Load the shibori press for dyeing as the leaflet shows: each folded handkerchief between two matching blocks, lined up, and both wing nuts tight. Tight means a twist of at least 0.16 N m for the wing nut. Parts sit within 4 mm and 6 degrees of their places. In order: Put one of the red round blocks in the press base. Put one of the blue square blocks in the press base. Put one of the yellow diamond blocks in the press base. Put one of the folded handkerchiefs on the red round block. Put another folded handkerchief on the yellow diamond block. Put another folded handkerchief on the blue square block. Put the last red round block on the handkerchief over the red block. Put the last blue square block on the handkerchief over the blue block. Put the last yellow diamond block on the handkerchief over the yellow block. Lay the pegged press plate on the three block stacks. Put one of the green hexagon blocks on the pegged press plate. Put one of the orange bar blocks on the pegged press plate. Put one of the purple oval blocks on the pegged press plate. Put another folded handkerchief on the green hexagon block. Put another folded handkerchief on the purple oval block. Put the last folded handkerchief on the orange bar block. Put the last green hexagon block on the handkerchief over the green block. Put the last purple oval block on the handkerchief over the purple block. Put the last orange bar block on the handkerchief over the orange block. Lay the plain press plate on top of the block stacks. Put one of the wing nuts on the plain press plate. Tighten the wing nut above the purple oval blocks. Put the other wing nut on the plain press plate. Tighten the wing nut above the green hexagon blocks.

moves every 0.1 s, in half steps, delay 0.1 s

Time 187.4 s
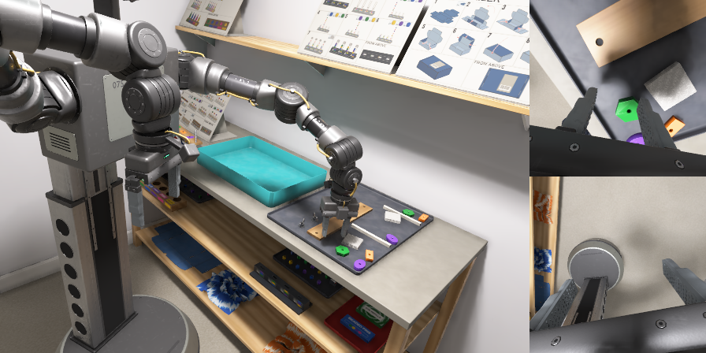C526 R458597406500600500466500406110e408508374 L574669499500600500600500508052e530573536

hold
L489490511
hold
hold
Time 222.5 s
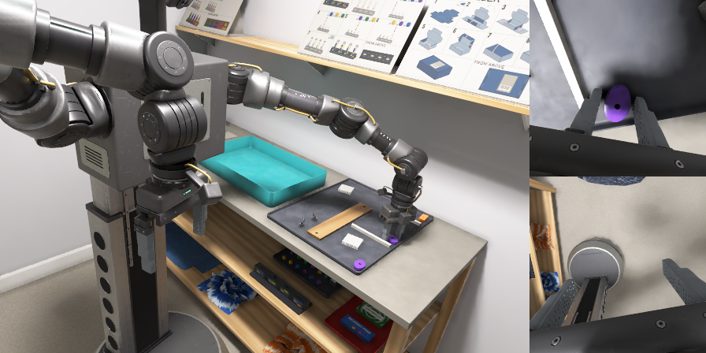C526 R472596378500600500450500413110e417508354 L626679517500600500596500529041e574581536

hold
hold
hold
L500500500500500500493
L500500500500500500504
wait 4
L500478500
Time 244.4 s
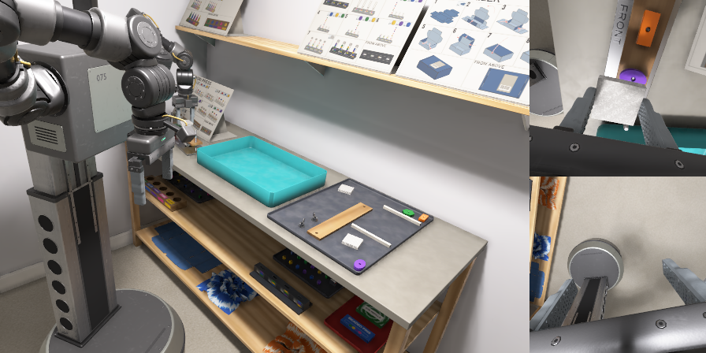C526 R451596426501600500478500402110e407508386 L419647681501600500583500556055e374540661

hold
hold
hold
L497500501
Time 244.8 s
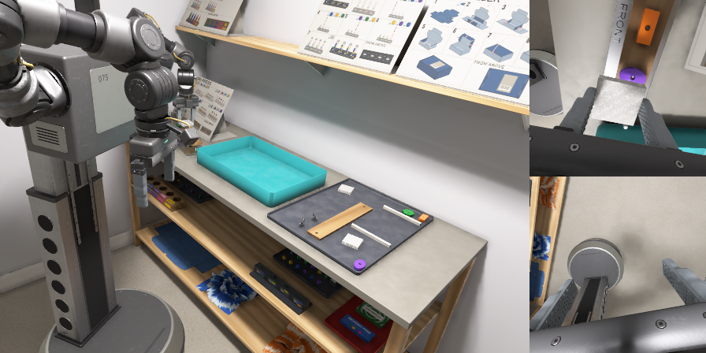C526 R452597425500600500478500402110e407508386 L420647680500600500583500556055e375540661

hold
hold
hold
hold
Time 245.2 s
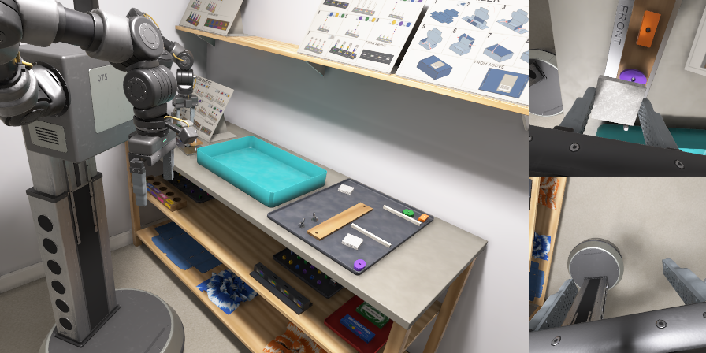C526 R452597426500600500479500402110e407508386 L419647681500600500583500556055e375540661

L491500516
L483500536
L472500562
L463500584
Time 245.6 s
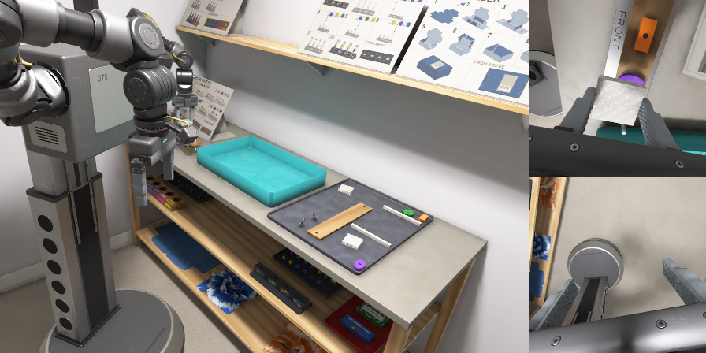C526 R452596426500600500479500402110e407508386 L418647684500600500583500556055e375540661

L456500601
L453498608
L454498600502502501500
L460500592
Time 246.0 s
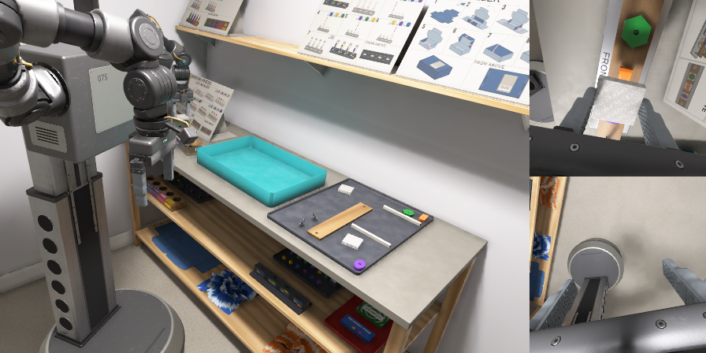C526 R452597426500600500479500402110e407508386 L409647704500600499583500556055e378541663

L471500568
L481498546
L489498521
hold
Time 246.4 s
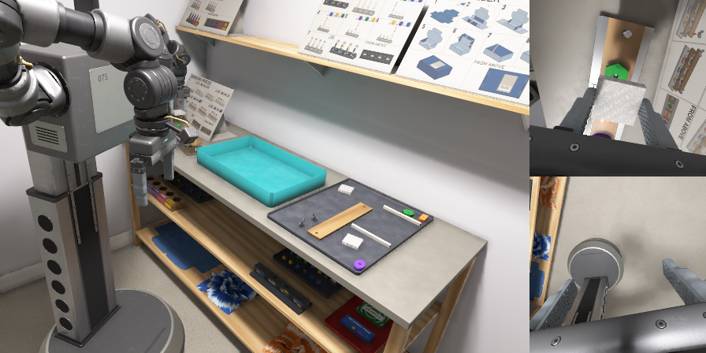C526 R452596426500600500479500402110e407508386 L403647719500600500584500555055e386544667

L500500500
hold
hold
hold
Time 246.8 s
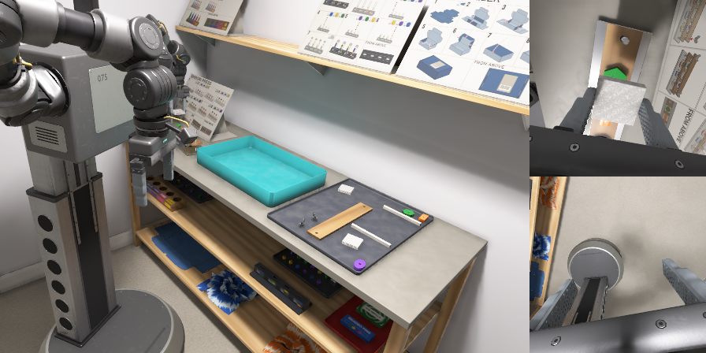C526 R452597425500600500479500402110e407508386 L402647720500600500583500555055e386545667

L496520498
L493540497498498499500
L493558497
L494564498500498500500
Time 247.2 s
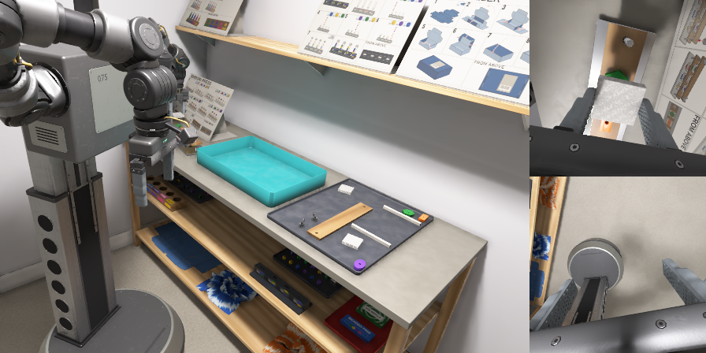C526 R452597425500600500479500402110e407508386 L401652720500600499583500556055e386548668

L498554499
L498532499
L499514497
hold
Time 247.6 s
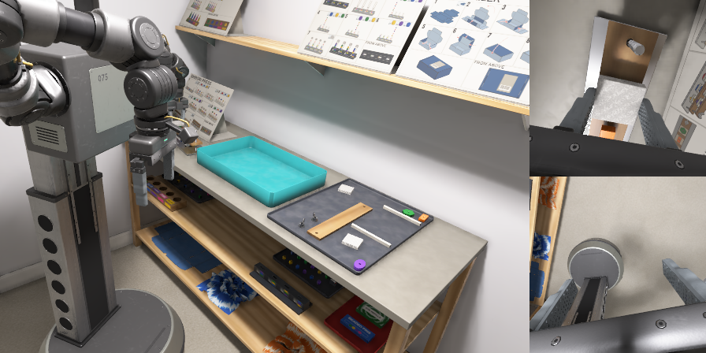C526 R452596426500600500479500402110e407508386 L401662719500600499583500556055e387556669

L500500500
hold
hold
hold
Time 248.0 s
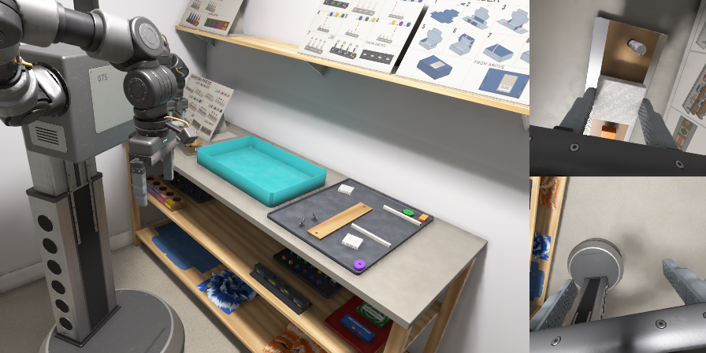C526 R452597426500600500479500402110e407508386 L401662719500600500583500556055e387557669

hold
hold
L500500500500500500511
hold
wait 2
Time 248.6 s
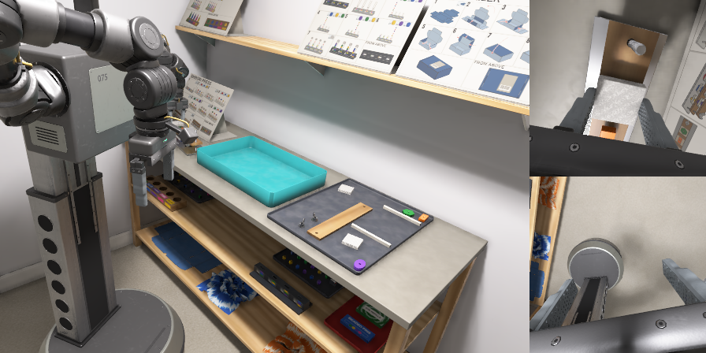C526 R452597426500600500479500402110e407508386 L401662719500600500583500556056e387557669

hold
hold
L500490500
L500470500
L507448494
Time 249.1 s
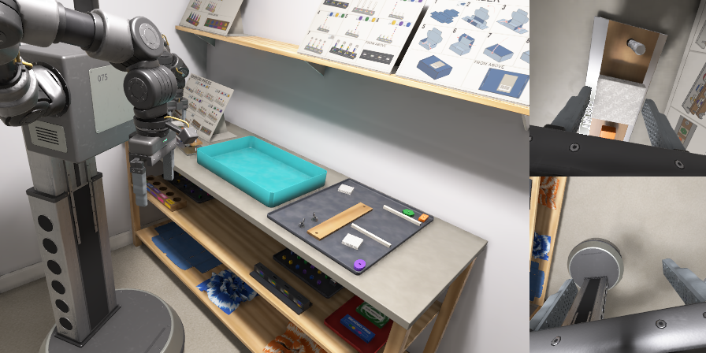C526 R452597426500600500479500402110e407508386 L401662720500600500583500556066e387556669

L521432487
L546436474500498500503
L579458457500496500500e504466495
L602482447500492500500e514486502
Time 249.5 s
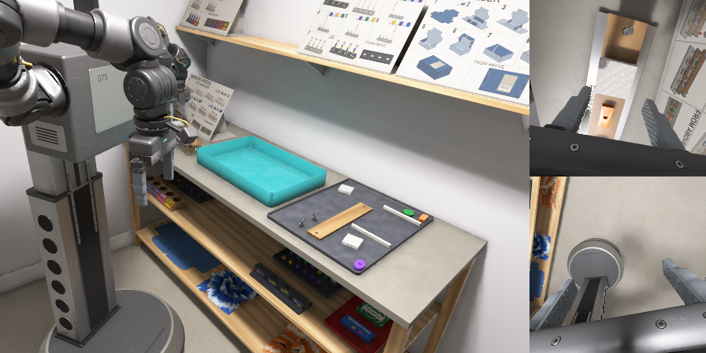C526 R452596426500600500479500402110e407508386 L406649717500600500582500557066e385546667

L610494444498488499500e525502508
L613498441498484499500
L612500440498482499500
L612500439500482500500
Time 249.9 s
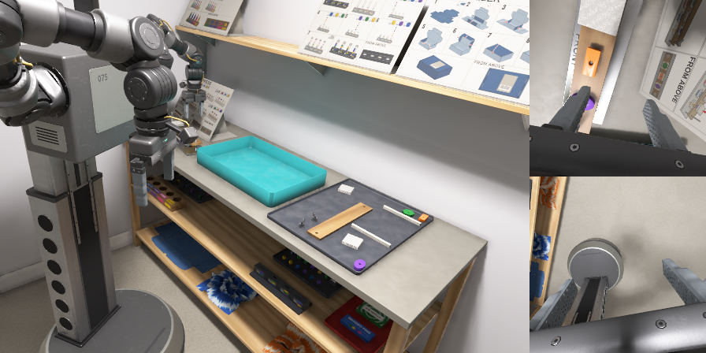C526 R452596426500600500479500402110e407508386 L428647705500600500577500563069e390544668

L611500438500482500500
L612500439500480500500
L613500441498478499500e571526512
L613506441498478499500e580530510
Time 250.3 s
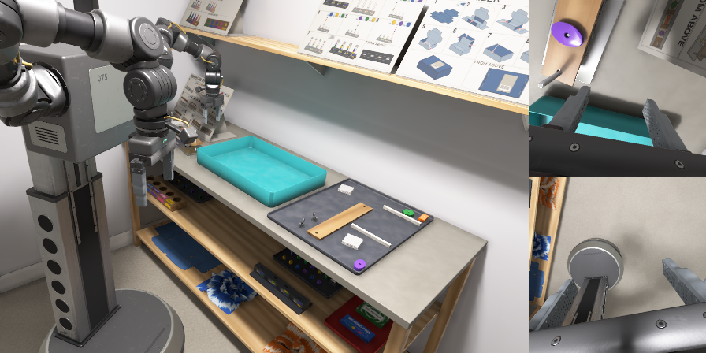C526 R452597425500600500479500402110e407508386 L452646692500600500567500574069e402547671

L611512442500478500500e591534505
L609522441500478500500e595534501
L609530441500478500500e599536496
L608534443500478500500
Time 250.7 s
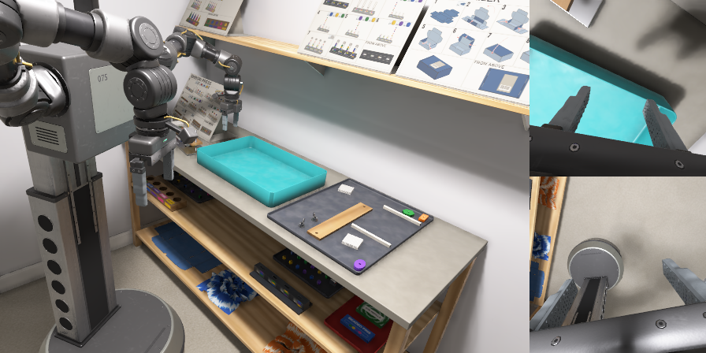C526 R452596426500600500479500402110e407509386 L476649679500600500554500584069e421554672

L608530443500478500500
L607524441500480500500
L612514440500480500500
L615506448500482500500
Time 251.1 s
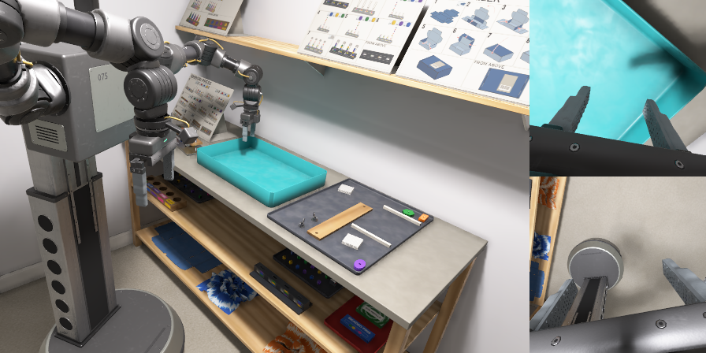C526 R452597426500600500479500402110e407508386 L499655667500600500540500592069e444561668

L620502461501484498500
L616500486501486498500
L606502510500488500500
L587500525500492500500e597514419
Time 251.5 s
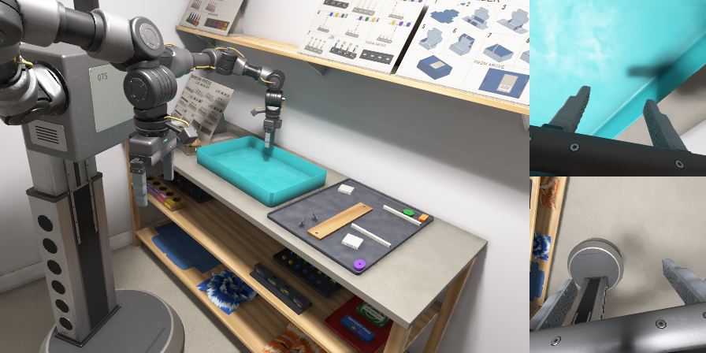C526 R452597425500600500479500402110e407508386 L524656659500600499528501596069e467567656

L562498528e581506425
L538494524e554504444
L514496512e524504473
L502498505503500499500e503500497
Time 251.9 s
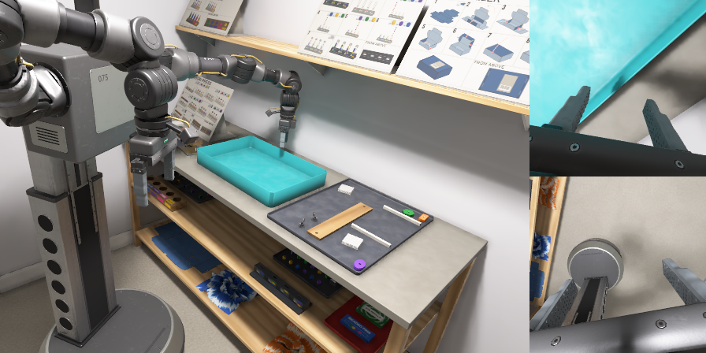C526 R452597425500600500479500402110e407508386 L538656663500600499525501597069e485570640

Le497500503
hold
L499502502
hold
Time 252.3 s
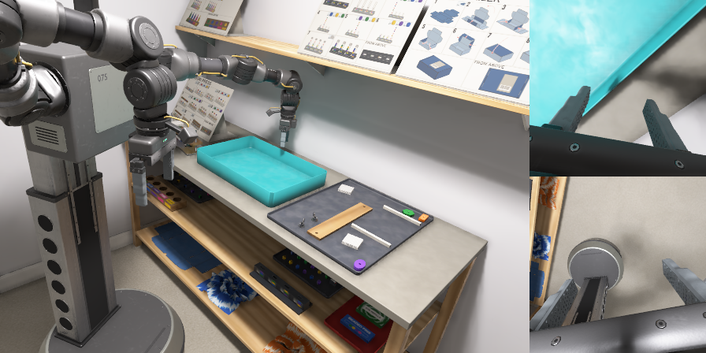C526 R452596426500600500479500402110e407508386 L538656664500600500525500597069e485570640

hold
hold
B503500498
B513500490
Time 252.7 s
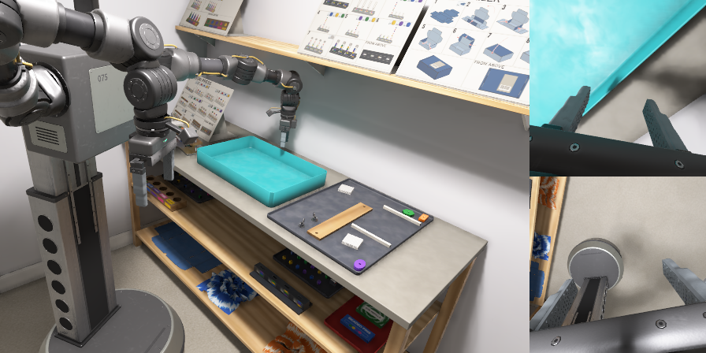C526 R452597425500600500479500402110e407508386 L538656664500600500525500597069e485570640

B527499478
R507504494 L509502493 B541499465
B551498457
B557497453
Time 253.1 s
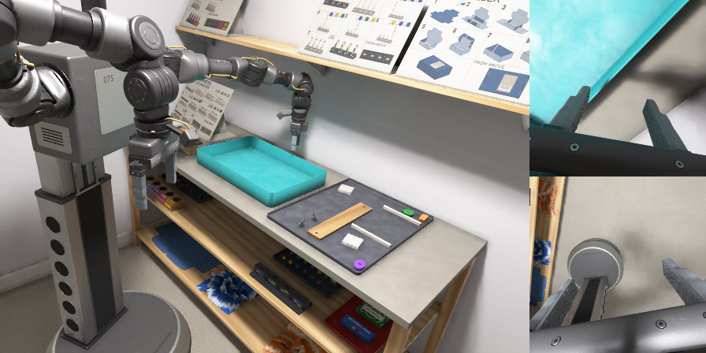C526 R455596419501600499473500404110e409508381 L555656651501600499530501595069e501570630

L502498494 B558497452
B555498457
B546498464
L496498505 B534499472
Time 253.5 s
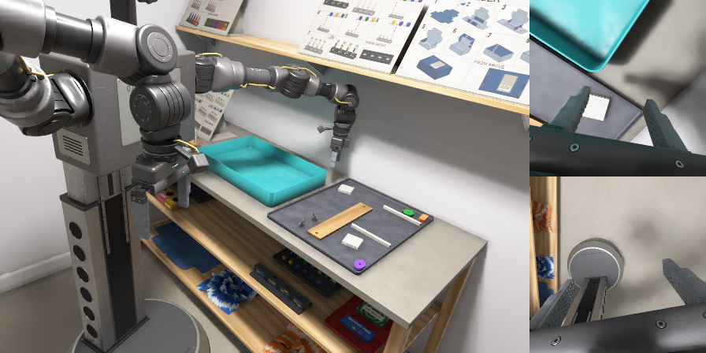C526 R463597397500600500460500408110e411508368 L595656614500600500543500590069e537570601

B521499484
R495496507 L492498510
hold
hold
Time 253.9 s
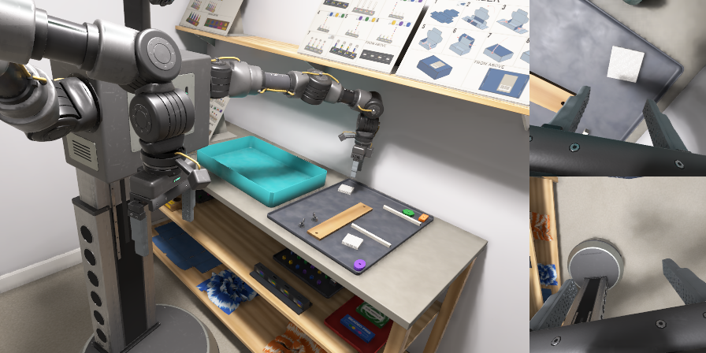C526 R466597388500600500455500411110e412509362 L609657598500600500548500588069e551570588

hold
hold
hold
hold
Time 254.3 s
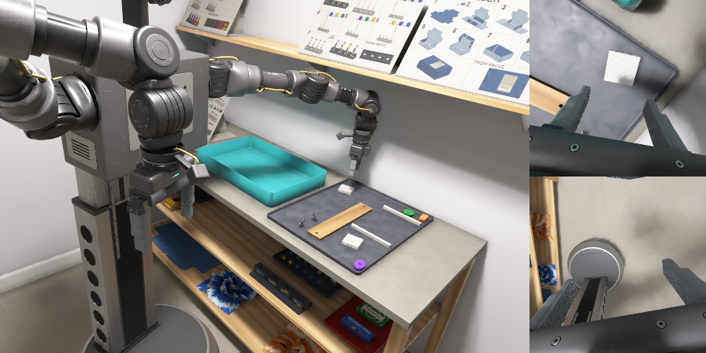C526 R465596390500600500455500411110e412508362 L608656599500600500548500588069e550570589

hold
L493516506
L491536507
L485560511500498500500
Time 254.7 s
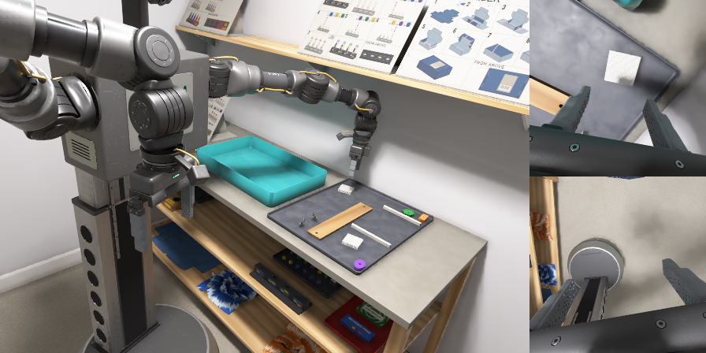C526 R465596390500600500455500411110e412508362 L607658600500600500548500588069e550571589

L480574516
L483574515
L490560509
L497544503
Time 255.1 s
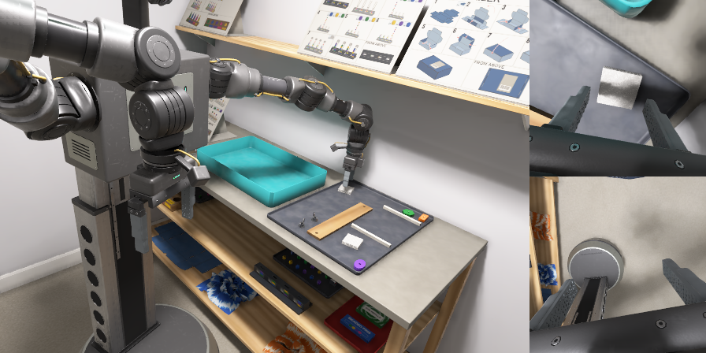C526 R465596390500600500455500411110e412508362 L604672602500600500547500588069e548578590

L500528500
L501512498
hold
hold
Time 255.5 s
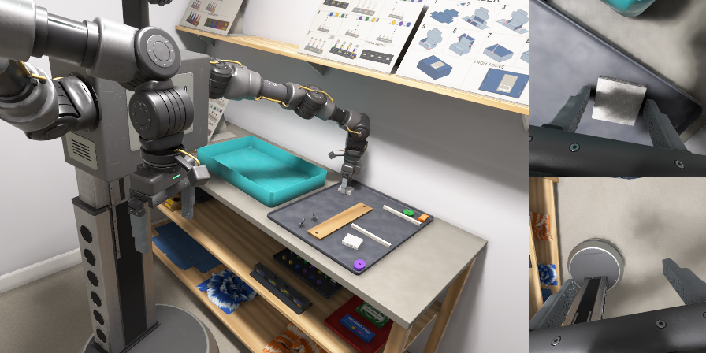C526 R465597390500600500455500411110e412508362 L603679602500600500547500588069e549583587

L500500500500500500480
L500500500
hold
hold
